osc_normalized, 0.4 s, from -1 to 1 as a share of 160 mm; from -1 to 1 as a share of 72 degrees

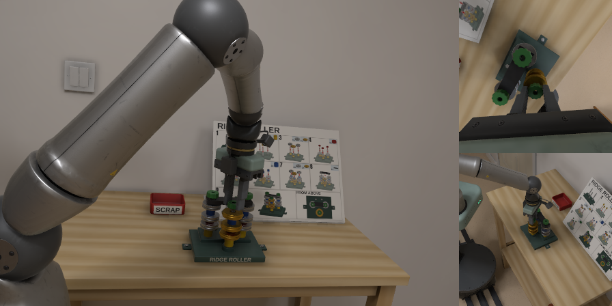R 529 -36 978, 0 0 -100, -13 -99 0, 28. Base. Camera -213 -494 1319, 81 53 -25, 57 -81 12

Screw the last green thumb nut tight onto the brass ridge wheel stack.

[0.000, -0.001, -0.004, 0.001, 0.000, -0.614, 0.68, 0.000, 0.000, 0.000]
